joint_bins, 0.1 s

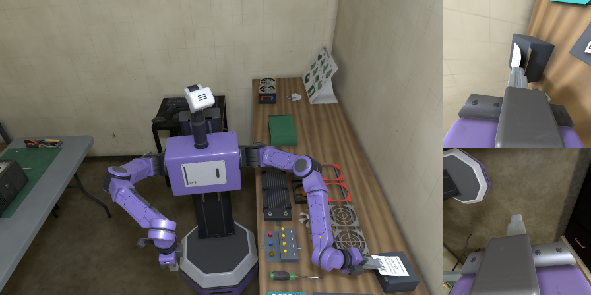R joints 124 19 64 68 -20 -110 -12, 579 -112 983, 0 0 -100, 100 -1 0, 0. L joints 119 40 29 68 -84 -104 58, 596 602 906, 0 92 -39, 0 -39 -92, 0. Torso joints 611. Base. Camera 1177 101 1964, -78 -1 -62, 5 100 -8

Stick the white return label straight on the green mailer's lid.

128 128 128 128 128 128 128 1 139 133 131 138 129 124 124 0 128 128 128 128
